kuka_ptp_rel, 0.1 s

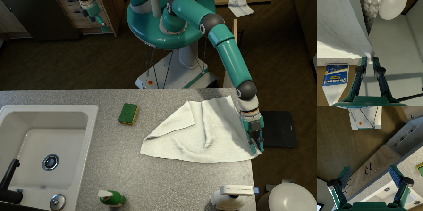R joints -42 36 77 -15 81 46, 435 59 1078, 0 0 -100, 0 100 0, 96. L joints 71 46 49 5 21 -21, 318 912 901, 33 64 -69, -85 52 8, 17. Torso joints 516. Camera 701 983 1821, -22 -46 -86, -75 64 -15

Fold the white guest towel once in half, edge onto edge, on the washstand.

L: PTP_REL {A1 0.02, A2 -0.44, A3 0.51, A4 0.06, A5 -0.08, A6 -0.07}
L: GRIP(26.4)
